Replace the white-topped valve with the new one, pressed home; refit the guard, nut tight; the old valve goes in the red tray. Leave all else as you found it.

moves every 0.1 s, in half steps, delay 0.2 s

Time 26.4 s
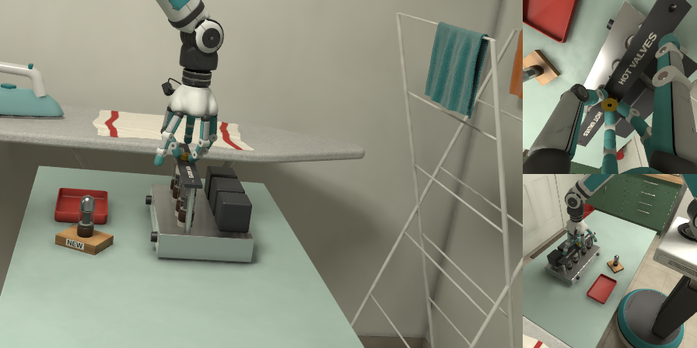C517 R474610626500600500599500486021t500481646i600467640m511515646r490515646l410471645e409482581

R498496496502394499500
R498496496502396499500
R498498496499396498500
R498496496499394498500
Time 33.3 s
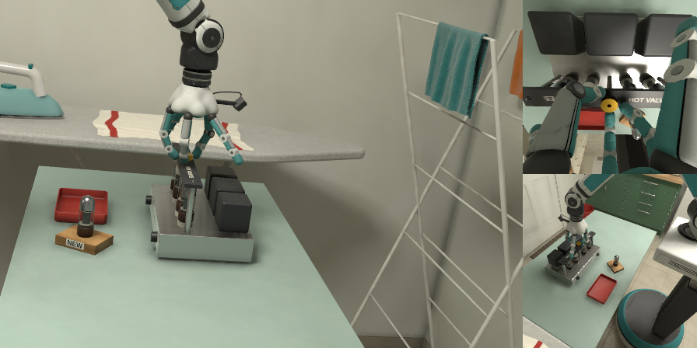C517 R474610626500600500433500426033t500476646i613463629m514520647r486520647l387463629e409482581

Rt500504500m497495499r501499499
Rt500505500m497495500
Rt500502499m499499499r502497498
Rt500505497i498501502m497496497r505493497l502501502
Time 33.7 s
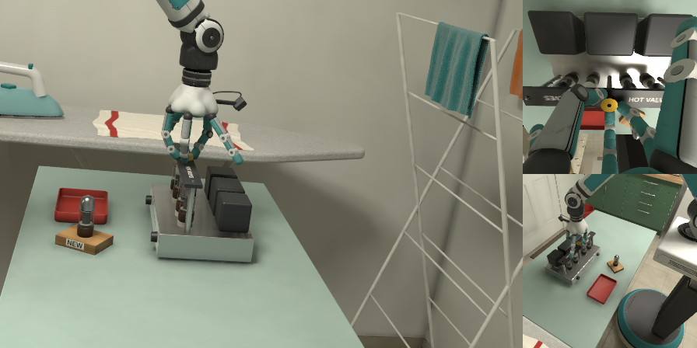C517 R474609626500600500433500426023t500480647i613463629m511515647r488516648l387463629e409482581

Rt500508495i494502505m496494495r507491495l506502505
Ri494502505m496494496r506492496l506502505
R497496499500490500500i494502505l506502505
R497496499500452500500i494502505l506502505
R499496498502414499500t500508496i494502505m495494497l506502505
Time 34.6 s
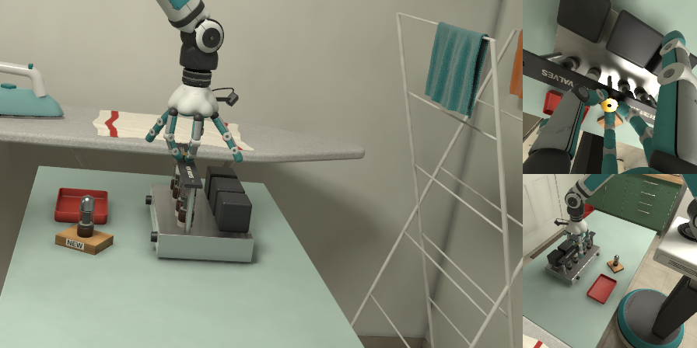C517 R474610626500600500480500402021t500481646i602467638m510514646r488515647l398467638e409482581

R497496497502394499500i494502503
R497496497502394499500i495502503l505502502
R498496496500396500500i495501502l504502502
R498496496500396500500
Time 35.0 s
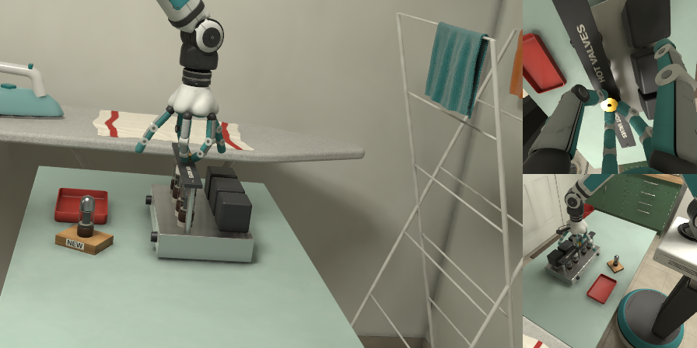C517 R474609626500600500556500417021t500481646i594470643m511514647r489515647l406469643e409482581

R497496497500394500500
R497496497500394500500
R498496496500394500500
R498496496500396500500
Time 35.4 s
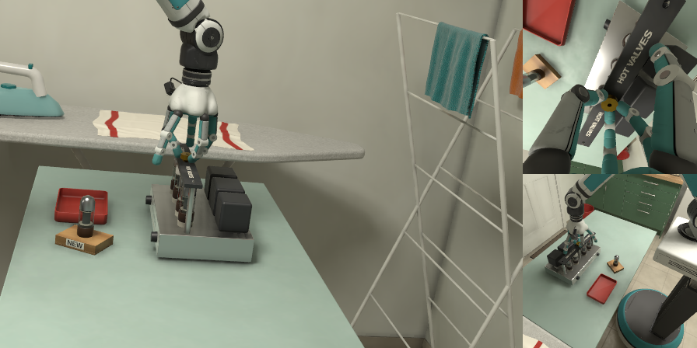C517 R474609626500600500598500481021t500482646i589471645m511514647r489515647l410471645e409482581

R498496496500396500500
R498496496500394500500
R498496496500394500500
R498496496500394500500
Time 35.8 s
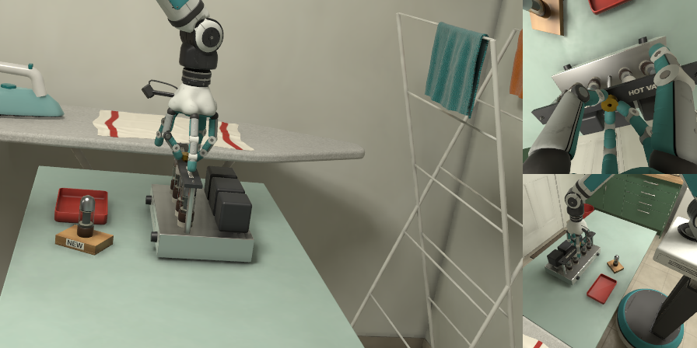C517 R474609626500600500583500556021t500482646i589471645m511514647r489515647l410471645e409482581

R498496496500394500500t500510495m492493495l501500500
R498496496500396500500
R498496496502396499500
R500496496502394499500
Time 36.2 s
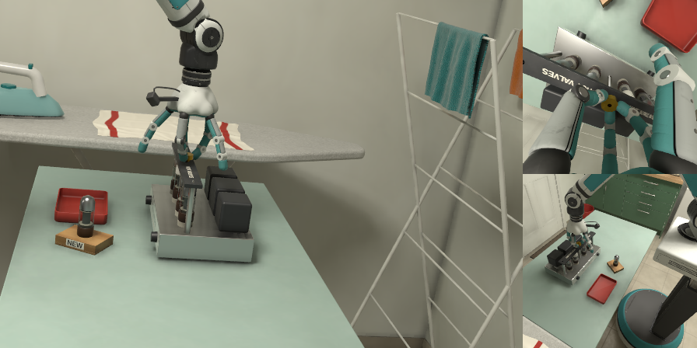C517 R474609626500600500518500598021t500482646i589471645m511514647r489515647l410471645e409482581

R500496496499394498500
R499498498499396498500
R499496498500396500500
R499496498500394500500
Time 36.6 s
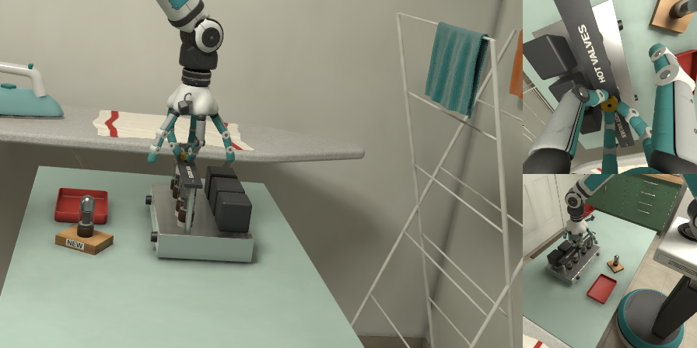C517 R474609626500600500443499582021t500482646i589471645m510515647r488515647l411471645e409482581

R499498498501394497500
R499496498502394499500
R499496498500396500500m494491494r508491494
R499498498500426500500
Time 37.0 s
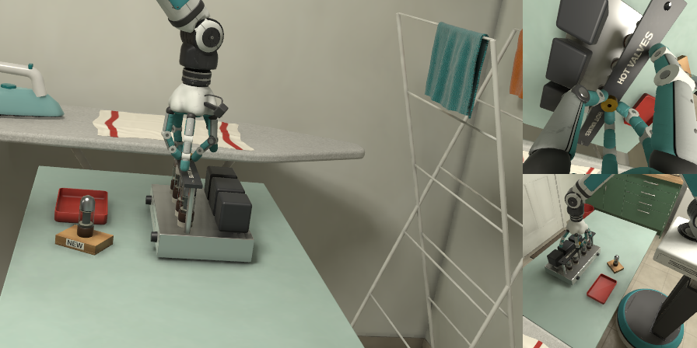C517 R474609626500600500402500518021t500482646i589471645m510515647r488515647l411471645e409482581

R499496498502468499500
hold
hold
Rt500509496m494493495r507492495
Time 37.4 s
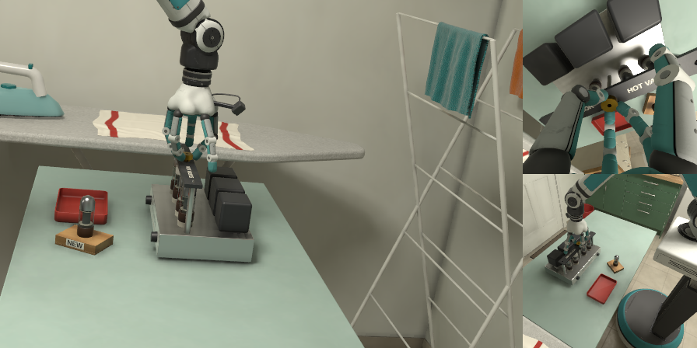C517 R474609626499600501406499465021t500482646i589471645m510514646r489515647l411471645e409482581

Rt500504498m497497498r503496498
R499496498499500498500t500499500m500499500r499500500
Rm500501500
Rr500500499
Rt500499499m500500499r500500499
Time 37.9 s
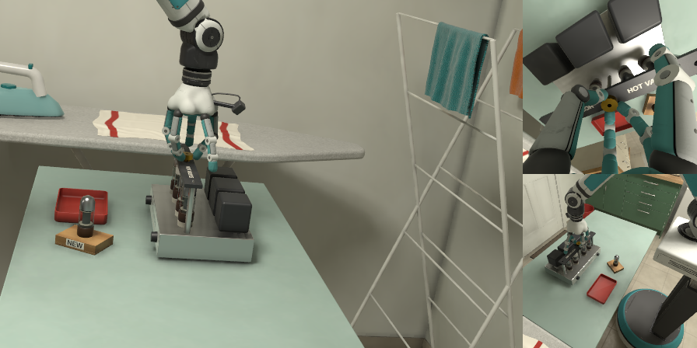C517 R474609626500600500406500465023t500481647i589471645m511515647r488517648l411471645e409482581

Rt500498499i502500499m501501499r499501499l498499499
Rt500495500i506498497m504504499r497504499l494498497
R497498497i512496493m504504500l486495492
Ri513496492m502503500r499502500l484495490
R497498497500502500500i513496492l485495490
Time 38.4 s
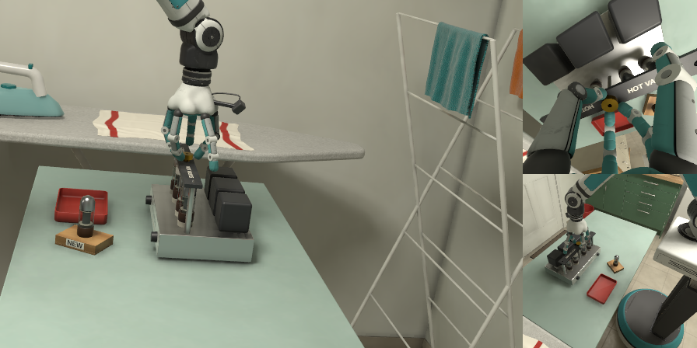C517 R474609626500600500406500465030t500477646i592470643m513518646r486519647l407470643e409482581

R499498498500532500500i510497493l491497493
R499498498500574500500i508498493l494498495
R498498496500598500500i506498495
R497498497500604500500l496499496
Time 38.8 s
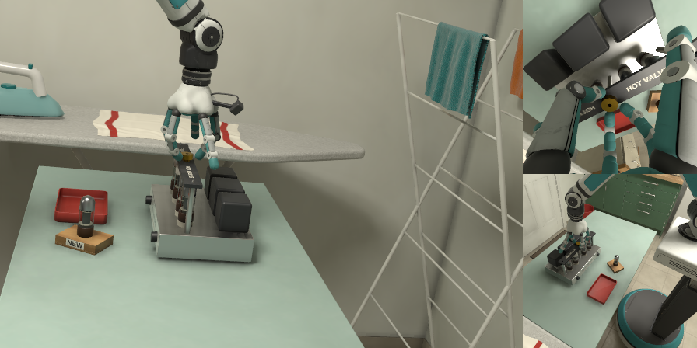C517 R474609626500600500402500482034t500475646i607465634m514520646r485520647l390464632e409482581

R497498499500604500500
R497498499500604500500
R499498498500606500500l496499496
R498498496501606502500l496499496
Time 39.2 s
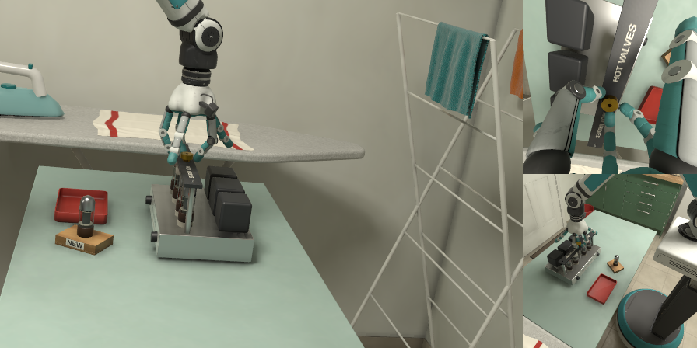C517 R474609626500600500417500556034t500475646i613463629m514520646r485520647l390464632e409482581

R498498496501604502500
R499498498500604500500l496498496
R499498498499604498500
R497498499500606500500l497499497
